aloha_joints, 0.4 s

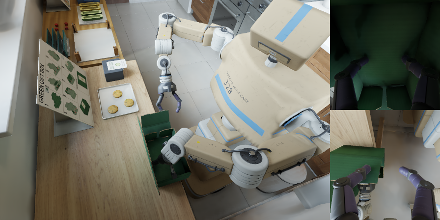R joints 88 55 -86 124 -49 7 -15, 360 -121 859, 9 68 -72, -100 9 -5, 60, tips 0 -38 147, 0 38 146. L joints 100 5 -111 67 -63 20 -29, 466 75 769, -2 -20 -98, 100 -8 -1, 70, tips 0 43 147, 0 -43 147. Torso joints 382. Base. Camera 636 318 1608, -28 -50 -82, -92 40 7
[1.744, 0.080, -1.940, 1.165, -1.100, 0.346, -0.499, 0.55, 0.000, 0.043, 0.147, 0.000, -0.043, 0.147, 1.540, 0.952, -1.500, 2.167, -0.852, 0.114, -0.266, 0.47, 0.000, -0.038, 0.147, 0.000, 0.038, 0.146, 0.382, 0.000, 0.000, 0.000]

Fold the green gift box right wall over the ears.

[1.729, 0.085, -1.942, 1.179, -1.086, 0.319, -0.494, 0.58, 0.000, 0.044, 0.147, 0.000, -0.046, 0.148, 1.669, 0.739, -1.513, 2.033, -0.991, 0.174, -0.412, 0.48, 0.000, -0.039, 0.147, 0.000, 0.038, 0.146, 0.382, 0.000, 0.000, 0.000]
